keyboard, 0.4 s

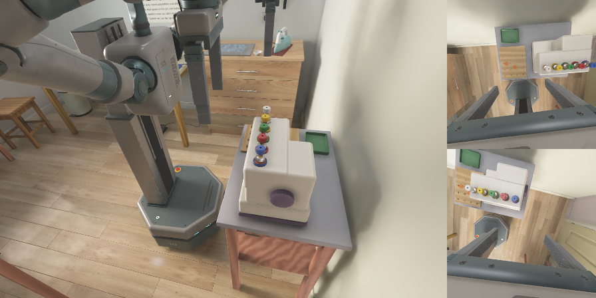R -40 222 414, 0 100 0, -15 0 -99, 128. L 132 230 775, 0 100 0, -15 0 -99, 128. Base. Camera 693, -5 66 75, 100 7 0

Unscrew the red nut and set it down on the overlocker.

R> r1 w3 L> w3 B 0 -11 -1.1
